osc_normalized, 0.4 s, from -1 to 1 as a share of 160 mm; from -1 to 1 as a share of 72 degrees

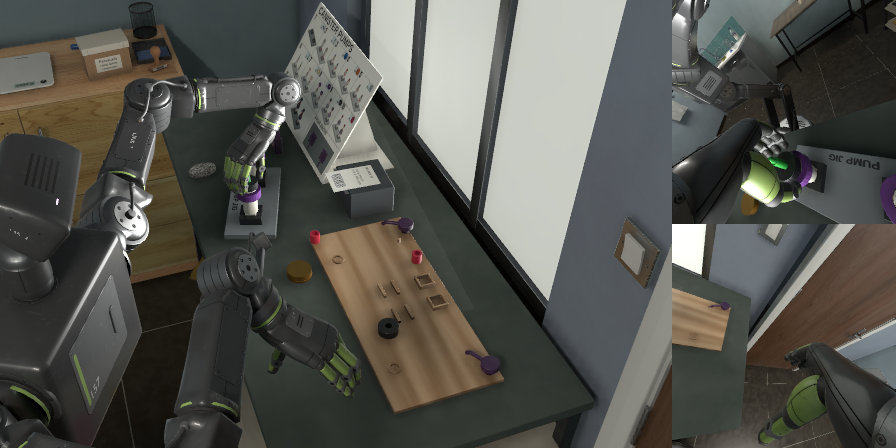R 427 -2 281, 0 0 -100, 100 0 0, 96, tips 15 -12 123, 21 106 124, 4 106 125, -13 107 122, -28 104 102. L 166 629 127, 2 -3 -100, 64 77 -1, 50, tips 15 -14 125, 21 -79 126, 4 -80 126, -12 -80 122, -28 -82 109. Base. Camera 565 -705 1183, -11 75 -65, 99 15 0

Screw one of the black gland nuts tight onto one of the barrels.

[0.000, 0.000, 0.000, 0.000, 0.000, 0.000, -1.00, 0.000, 0.000, 0.000, 0.000, 0.000, 0.000, 0.000, 0.000, 0.000, 0.000, 0.000, 0.000, 0.000, 0.000, 0.000, 0.001, -0.006, 0.000, 0.000, 0.012, 0.331, -0.05, 0.000, 0.000, 0.000, 0.000, 0.000, 0.000, 0.000, 0.000, 0.000, 0.000, 0.000, 0.000, 0.000, 0.000, 0.000, 0.000, 0.000, 0.000]
